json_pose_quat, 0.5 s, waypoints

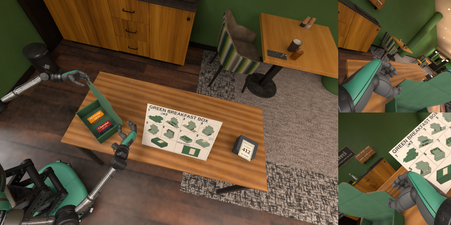R 695 -197 177, 25 93 -26, 97 -26 -1, 35, tips 15 22 124, 21 71 125, 4 72 125, -13 73 121, -28 73 109. L 695 198 180, 27 -93 -25, -96 -28 1, 33, tips 15 -23 125, 21 -71 125, 4 -71 125, -12 -73 122, -28 -74 109. Base. Camera 542 -604 1065, 39 29 -87, 71 -69 9
{"right": {"position": [0.695, -0.197, 0.177], "rotation": [0.376, -0.631, -0.480, -0.480], "gripper": 0.035, "thumb": [0.015, 0.022, 0.124], "index": [0.021, 0.071, 0.125], "middle": [0.004, 0.072, 0.125], "ring": [-0.013, 0.073, 0.121], "little": [-0.028, 0.073, 0.109]}, "left": {"position": [0.695, 0.198, 0.180], "rotation": [0.371, 0.634, -0.473, 0.487], "gripper": 0.033, "thumb": [0.015, -0.023, 0.125], "index": [0.021, -0.071, 0.125], "middle": [0.004, -0.071, 0.125], "ring": [-0.012, -0.073, 0.122], "little": [-0.028, -0.074, 0.109]}, "base": [0.000, 0.000, 0.000]}

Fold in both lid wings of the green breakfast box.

{"right": {"position": [0.695, -0.165, 0.176], "rotation": [0.346, -0.660, -0.441, -0.501], "gripper": 0.020, "thumb": [0.015, 0.028, 0.124], "index": [0.021, 0.061, 0.125], "middle": [0.004, 0.062, 0.125], "ring": [-0.013, 0.065, 0.121], "little": [-0.028, 0.063, 0.109]}, "left": {"position": [0.695, 0.167, 0.179], "rotation": [0.342, 0.660, -0.436, 0.507], "gripper": 0.015, "thumb": [0.015, -0.032, 0.125], "index": [0.021, -0.062, 0.125], "middle": [0.004, -0.062, 0.125], "ring": [-0.013, -0.061, 0.122], "little": [-0.028, -0.063, 0.109]}}
